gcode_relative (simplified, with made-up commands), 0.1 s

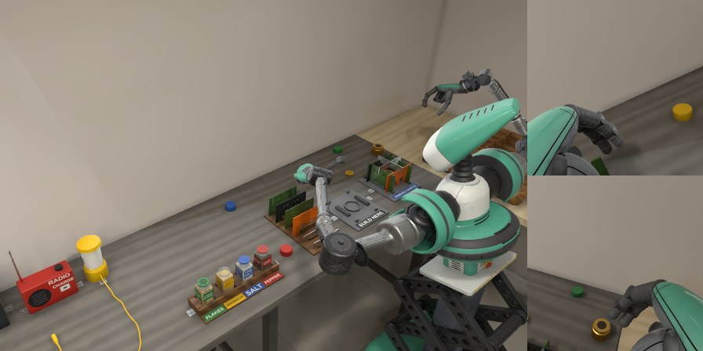R 446 -358 301, 14 45 -88, 99 -5 13, 60, tips 16 9 125, 24 84 125, 6 84 125, -10 41 66, -22 39 59. L 526 225 135, 19 -40 -90, -97 7 -24, 54, tips 15 -13 124, 23 -81 126, 6 -81 125, -10 -40 66, -21 -39 60. Base. Camera -500 1246 1130, 66 -51 -56, -61 -79 0

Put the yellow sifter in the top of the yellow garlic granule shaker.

T1 G91 G1 X0.0 Y0.0 Z0.0 A0.0 B0.0 C0.0 S60.5
T2 G91 G1 X7.4 Y-26.4 Z-1.1 A0.8 B-0.3 C-2.5 S54.2
